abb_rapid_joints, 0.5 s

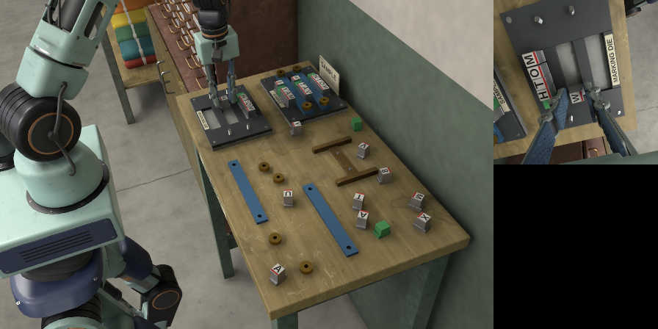R joints -23 41 21 102 -20 41 -35, 416 315 909, -1 0 -100, -100 0 1, 30. Torso joints 409. Base. Camera 182 -706 1622, 19 71 -68, 94 -34 -9
MoveAbsJ [-23.2,41.1,20.8,102.0,-20.3,41.0,-35.3], vmax, fine, tool0;
g_MoveTo 29.9;
Set_torso [408.6];
Set_base [0.0,0.0,0.0];

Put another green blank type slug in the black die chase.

MoveAbsJ [-21.1,38.1,22.0,102.8,-19.1,43.3,-37.2], vmax, fine, tool0;
Set_base [-0.2,0.1,0.0];
